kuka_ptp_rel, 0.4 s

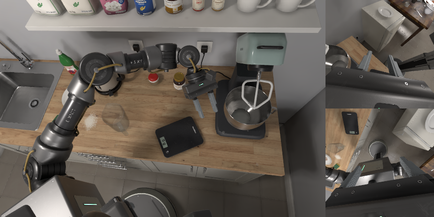R joints 168 16 -124 80 50 115 -78, 294 -117 1589, 0 0 -100, 0 -100 0, 110. L joints 119 18 -142 63 25 69 -70, 634 79 1281, -20 -74 -64, -97 23 4, 45. Torso joints 829. Camera 378 -117 1956, 18 41 -89, 79 -60 -12

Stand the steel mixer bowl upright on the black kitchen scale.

R: PTP_REL {A1 0.01, A2 0.02, A3 0.05, A4 -0.01, A5 -0.07, A6 0.03, A7 -0.03}
L: PTP_REL {A1 -7.11, A2 -1.23, A3 5.64, A4 -1.25, A5 -20.15, A6 -16.21, A7 -9.92}
